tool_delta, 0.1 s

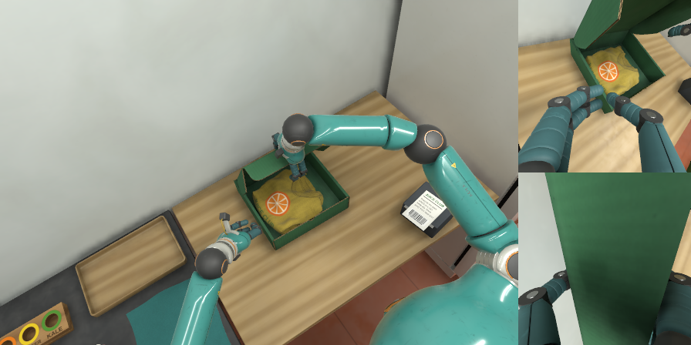R -60 939 652, -19 93 30, 48 36 -80, 80, tips 0 -47 146, 12 50 147, -12 51 147. L -177 1008 483, 24 68 69, 96 -26 -9, 4, tips 0 11 146, 12 -10 146, -12 -10 147. Base. Camera 1189, -12 83 54, 99 15 0

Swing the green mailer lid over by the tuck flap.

R500500498500500500503t500497500i500501500m500500500 L487511509502501483501t500500500i500500500m500500500
